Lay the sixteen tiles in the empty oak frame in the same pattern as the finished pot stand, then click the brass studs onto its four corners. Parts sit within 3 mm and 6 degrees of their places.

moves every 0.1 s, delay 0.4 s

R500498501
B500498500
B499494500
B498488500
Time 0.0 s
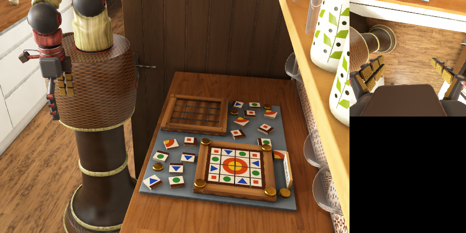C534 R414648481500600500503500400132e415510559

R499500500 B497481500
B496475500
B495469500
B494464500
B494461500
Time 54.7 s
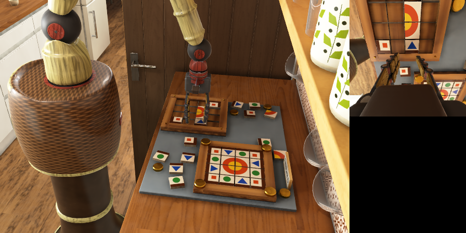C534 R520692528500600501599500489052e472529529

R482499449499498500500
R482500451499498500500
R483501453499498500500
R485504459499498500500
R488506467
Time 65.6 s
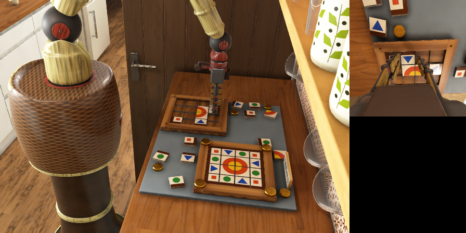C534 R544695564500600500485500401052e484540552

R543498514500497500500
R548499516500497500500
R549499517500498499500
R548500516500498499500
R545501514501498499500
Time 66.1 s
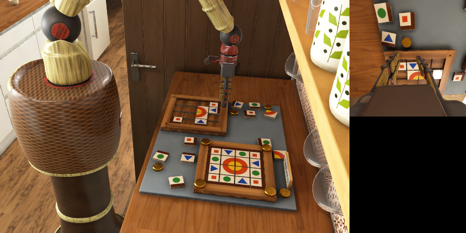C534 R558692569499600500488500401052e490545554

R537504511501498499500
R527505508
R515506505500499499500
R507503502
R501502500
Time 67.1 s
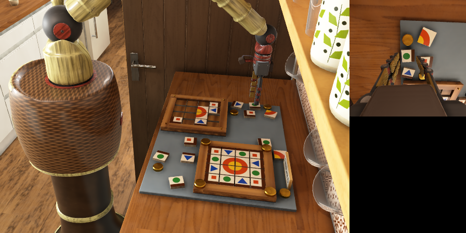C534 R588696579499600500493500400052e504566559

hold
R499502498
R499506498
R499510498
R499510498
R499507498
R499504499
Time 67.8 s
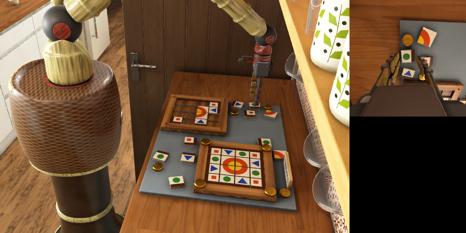C534 R588698579499600500493500400052e504568559

hold
R498499499
hold
hold
R499498499500500499485
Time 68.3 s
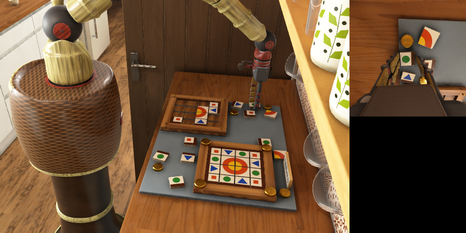C534 R588702579499600500493500400052e505571559

hold
hold
hold
hold
hold
hold
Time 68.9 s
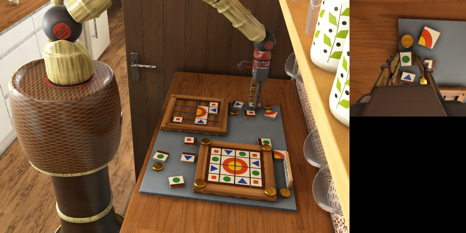C534 R588702579500600500492500400052e505570559

hold
hold
R499494499
R498488499
R497481498
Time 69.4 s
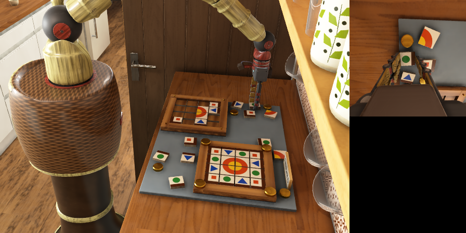C534 R588702579500600500493500400045e505570560

R494477496
R486476493500500501490
R477479489
R467486483500501500500
R458493479500502500500
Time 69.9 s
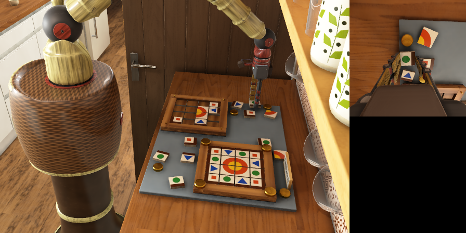C534 R588697579501600500493500400045e503565559

R453497477
R451497476500501501500
R451498476500502501500
R451498476
R451498476500501501500
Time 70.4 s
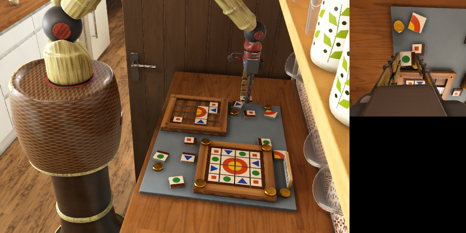C534 R569691570501600500491500400045e493549554

R451498476500501501500
R450498476500502501500
R451498476
R452500476499501501500
R456502478499501501500
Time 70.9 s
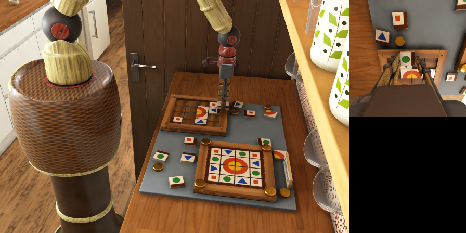C534 R546690558501600500489500401045e482536547

R464504482500501501500
R473506487500501501500
R483506492
R491505495
hold
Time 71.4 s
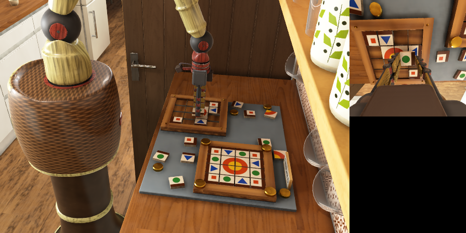C534 R519692546500600500486500401045e472529541

R499500499
hold
hold
hold
hold
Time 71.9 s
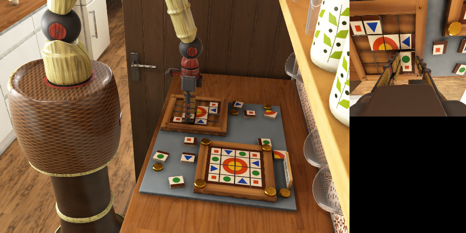C534 R515695544499600500485500401045e472530541

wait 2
R499501498500501499500
R499504498
R499505498
R500504498
R499503498
R498503498
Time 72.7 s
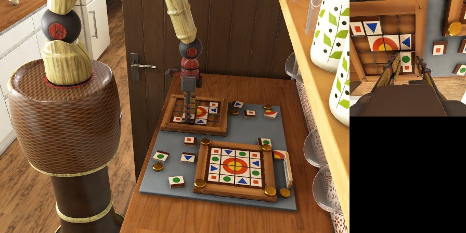C534 R515696543500600500485500401045e473531540

hold
hold
hold
R499499499500500500510
R499499499500500500507
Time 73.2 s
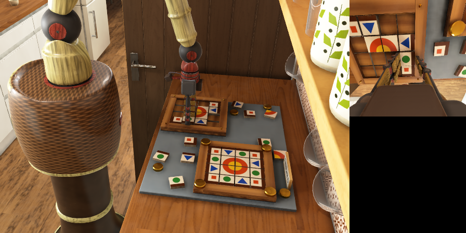C534 R515698543500600500485500401045e474533540

hold
hold
hold
hold
R499496499
R499493499
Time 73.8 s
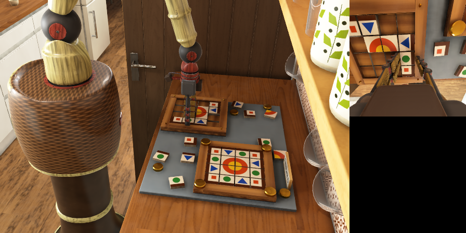C534 R515698543500600500485500401052e474533540

R499490498
R499487497
R500486491
R499488482
R498493472
R498497463500501500500
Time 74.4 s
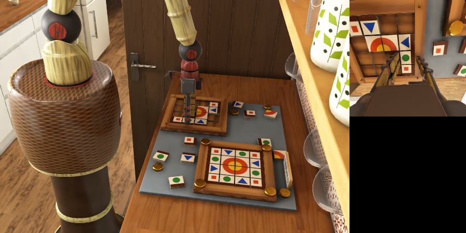C534 R515696543500600500485500401052e472530540

R498498456
R498499453
R497499452
R497499452
R498499453499501500500
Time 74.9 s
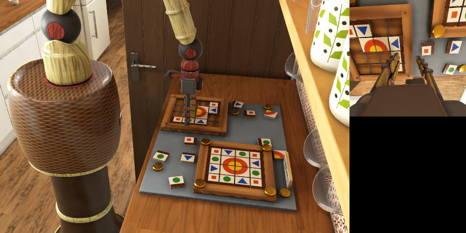C534 R514692527500600500484500401052e470528530

R498501455
R498504460
R498506469
R499506479
R498506490
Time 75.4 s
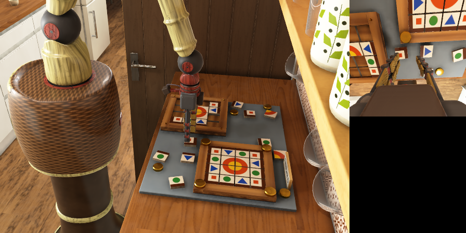C534 R514692504500600501483501401052e469529515

R499503497
R499501500
hold
hold
hold
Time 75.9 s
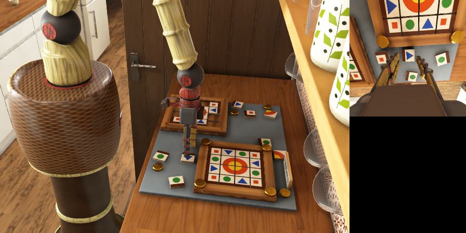C534 R513696491500600500483500401052e471533509

hold
hold
R499499502
R499499503
hold
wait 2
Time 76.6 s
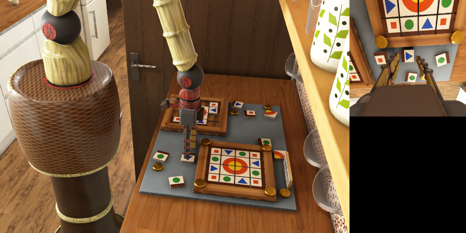C534 R513696491500600500483500401052e471533509

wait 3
R499502500
R499506499
R499510499
R499511499500501500500
R498508500
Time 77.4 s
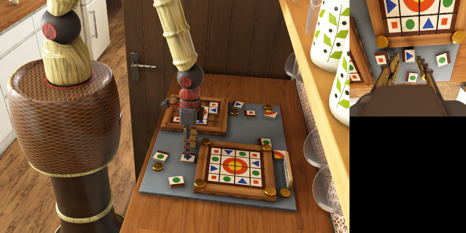C534 R513696492500600500483500401052e471533509

R499505501500500500500
hold
R499499501
hold
hold
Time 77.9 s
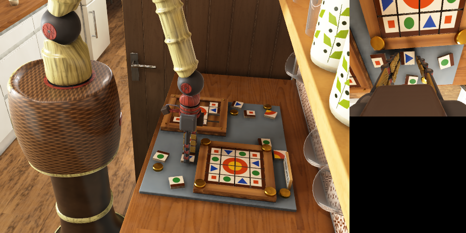C534 R513702491500600500482500402052e474537507

R499498500500500500485
hold
hold
hold
hold
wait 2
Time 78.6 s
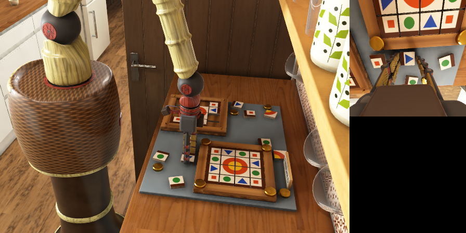C534 R513702491500600500482500402052e474538507

hold
hold
hold
R499496501
R499492501
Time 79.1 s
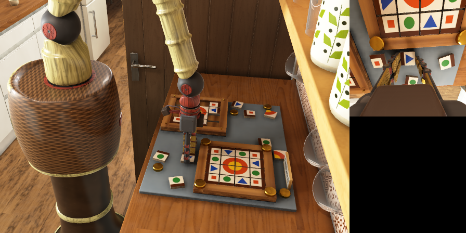C534 R513702491500600500482500402045e474538507

R499485502
R499479503
R499477509
R500479519
R502484530
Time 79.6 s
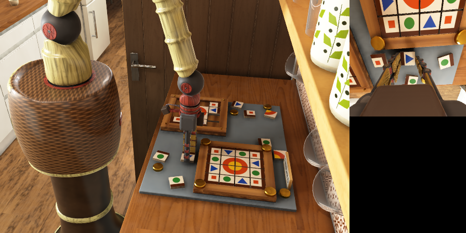C534 R513698491500600500482500402045e473535508

R503490540
R503495547500499500500
R503498551
R502499552
R502499551
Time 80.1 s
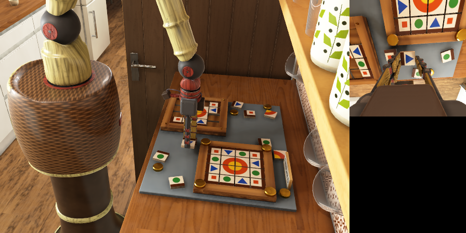C534 R514691503500600499482499402045e469528517

R503499551
R503498551502499500500
R503498551
R503499551
R503499551
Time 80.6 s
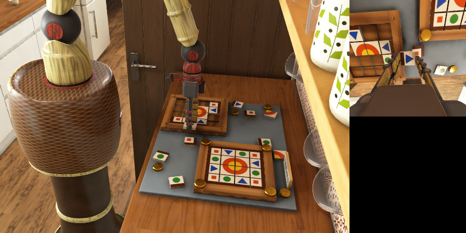C534 R517691534500600499483499401045e470528533

R503499551501499499500
R503500549
R503501547
R502503541
R502505533
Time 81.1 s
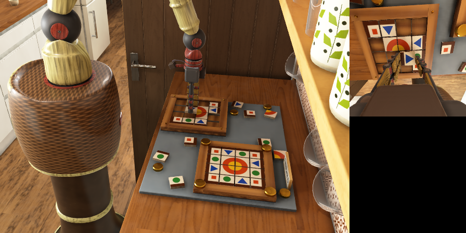C534 R519691562500600499485499401045e471529549

R501506522
R500506511
R499503503
R499501499
hold
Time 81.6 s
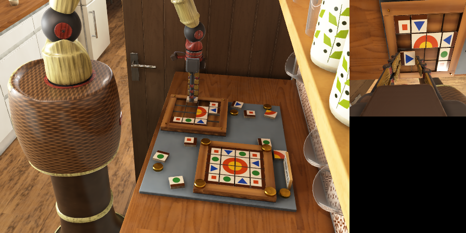C534 R520694580500600499485499401045e472533561

hold
hold
hold
hold
hold
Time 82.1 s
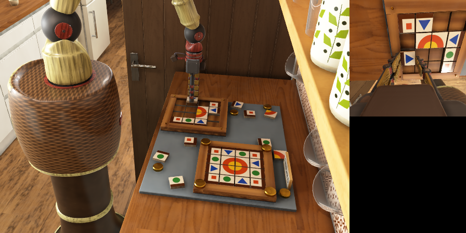C534 R520695580500600500485500401045e473534562

R499498498
R499498497
hold
hold
hold
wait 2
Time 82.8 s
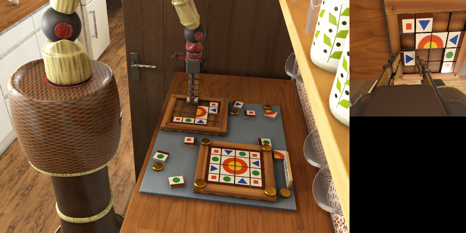C534 R520695580500600500485500401045e473534562

hold
R499501499
R499503498
R499504498
R500503499
R499503500
R499503500
hold
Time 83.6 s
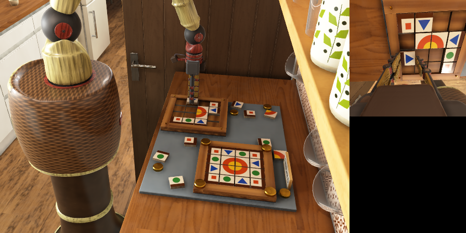C534 R520697580500600500485500401045e474535562

hold
hold
R499499499500500500510
R499499499500500500507
hold
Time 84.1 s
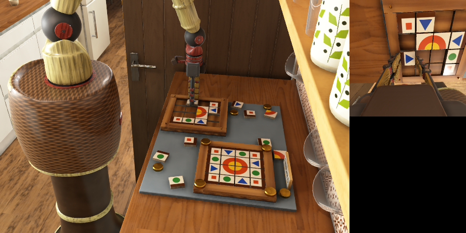C534 R520698580500600500485500401045e475536562

hold
hold
hold
R499496499
R499493499
R500489499
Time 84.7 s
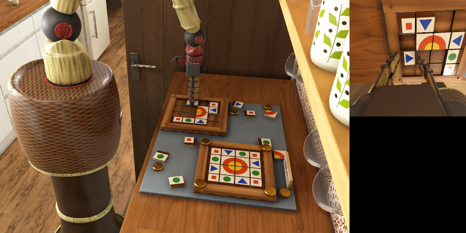C534 R520698580500600500485500401052e475536562

R502486499
R509486499500501500500
R519489500500503500500
R531494500500504500500
R543497501500506500500
R551499501500507500500
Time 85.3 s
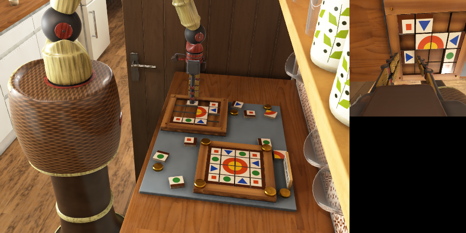C534 R521694580500600500485500401052e473533561

R555498501500507500500
R554499500500507499500
R551500500500507499500
R544502501500506499500
R535505500501505499500
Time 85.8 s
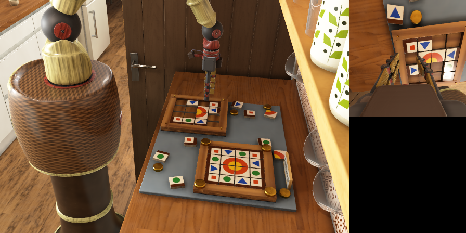C534 R546692581499600500474499404052e484541561

R523506500501504499500
R512505499
R504503499
hold
R499499499500500499500
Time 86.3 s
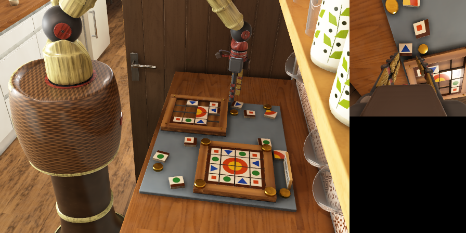C534 R568695581499600500463500407052e495553561

hold
hold
hold
hold
hold
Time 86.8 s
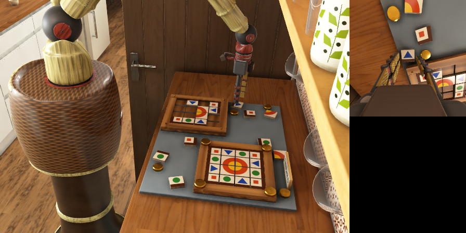C534 R570696581500600500463500407052e496555561

hold
R498502499
R499506499
R499509498
R499510498
R499508499
R499505499
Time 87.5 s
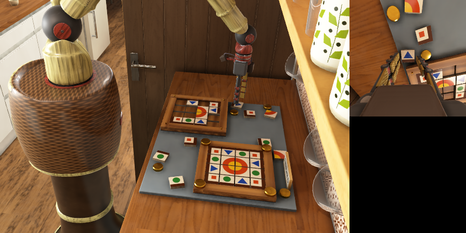C534 R570698581500600500463500407052e496556561

hold
hold
hold
R499498499500500500485
hold
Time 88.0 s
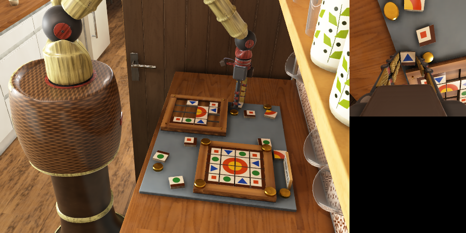C534 R570702581500600500463500407052e497559561

hold
hold
hold
hold
hold
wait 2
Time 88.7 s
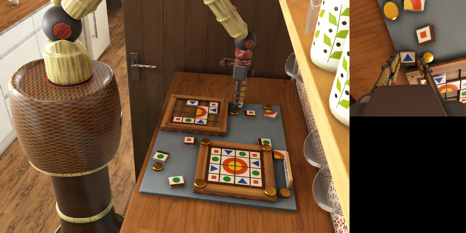C534 R570702581500600500463500407046e497559561

hold
R498496499
R498491499
R498485499
R497479498500500500490
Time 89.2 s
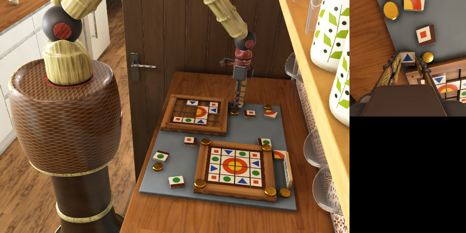C534 R570702581500600500463500407045e497559561

R490476496500499500500
R481478492500498500500
R471483488500497500500
R461490485500496500500
R454495483500496501500
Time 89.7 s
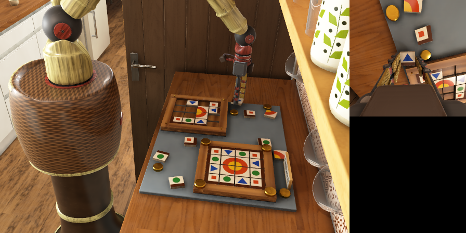C534 R567694580500600500464500407045e494552560

R451497481500495501500
R450498481500495501500
R449499481500495501500
R449498481499495501500
R449498480499495501500
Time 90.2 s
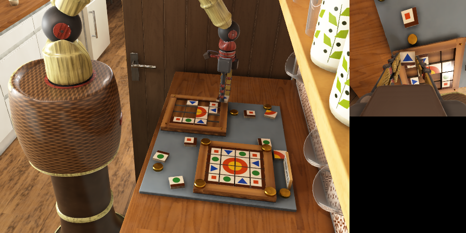C534 R547690573501600500471500404045e483539556

R450499481500495501500
R452501482500495501500
R458503484500496500500
R467505487500497500500
R478506491500498501500
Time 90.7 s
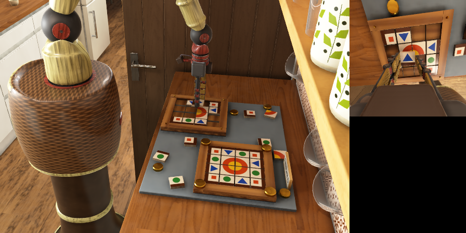C534 R518691562500600500481500402045e471529551

R488505495
R495503498
R498501499
hold
hold
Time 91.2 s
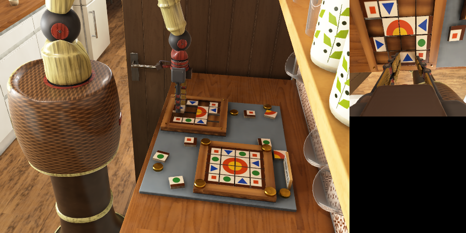C534 R505694558500600500485500401045e467528549

hold
hold
hold
hold
hold
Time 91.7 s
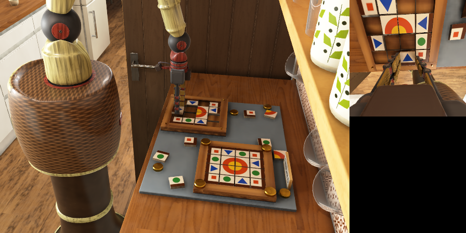C534 R504695558500600500485500401045e467528549

R499502498
R500505497
R500505497
R499504499
R498503499
R497502499
R498501499
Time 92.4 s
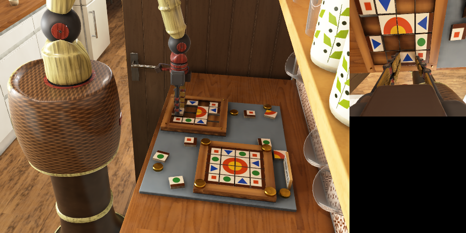C534 R505697557500600500485500401045e469530549

hold
hold
hold
R498498499500500500510
R498498499500500500507
